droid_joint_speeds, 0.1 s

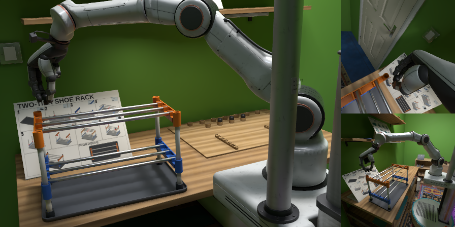R joints -45 42 52 -26 59 5, 644 568 327, -2 3 -100, 88 48 0, 17, tips 20 45 176, 34 84 178, 8 84 178, -14 61 80, -31 59 72. Torso joints 544. Base. Camera -599 631 602, 88 -37 -29, -40 -92 -4

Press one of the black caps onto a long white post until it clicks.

[-0.09, 0.17, -0.16, 0.01, -0.02, 0.00, 0.98, 0.000, 0.000, 0.000, 0.000, 0.000, 0.000, 0.000, 0.000, 0.000, 0.000, 0.000, 0.000, 0.000, 0.000, 0.000, 0.001, 0.000, 0.000, 0.00]
